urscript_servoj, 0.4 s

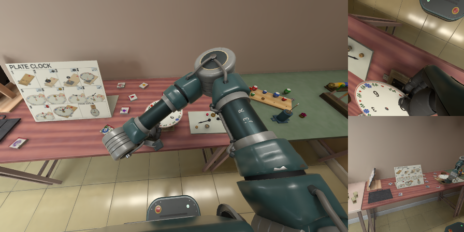R joints 98 -1 -112 117 -114 103 133, 426 39 101, 92 -34 -22, -27 -11 -96, 0, tips 16 39 124, 21 53 126, 2 50 124, -13 47 121, -28 49 109. Torso joints 627. Base. Head -5 52. Camera 128 -7 542, 62 -5 -79, -8 -100 0
servoj([1.7117, -0.0244, -1.9506, 2.0480, -1.9855, 1.7980, 2.3299])
rq_move(255)
set_thumb([0.016, 0.039, 0.124])
set_index([0.021, 0.053, 0.126])
set_middle([0.002, 0.050, 0.124])
set_ring([-0.013, 0.047, 0.121])
set_little([-0.028, 0.049, 0.109])
set_torso([0.627])
set_base([0.000, 0.000, 0.0000])
set_head([-0.0819, 0.9018])

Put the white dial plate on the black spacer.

servoj([1.6777, -0.0264, -1.9863, 2.0508, -2.0398, 1.7767, 2.3684])
set_thumb([0.017, 0.081, 0.098])
set_index([0.018, 0.023, 0.109])
set_middle([0.004, 0.040, 0.119])
set_ring([-0.012, 0.045, 0.120])
